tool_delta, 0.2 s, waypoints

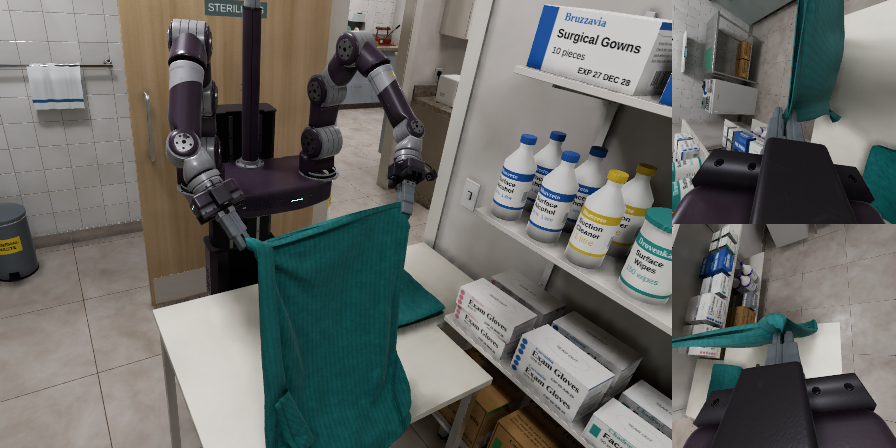R -134 496 788, 62 66 -42, -71 25 -66, 3. L 219 495 992, -4 64 -77, -35 71 61, 7. Base. Camera 1815, 5 48 87, 99 -10 0

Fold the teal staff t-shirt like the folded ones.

R470499499500499501497 L500530498499500500501 B501500500
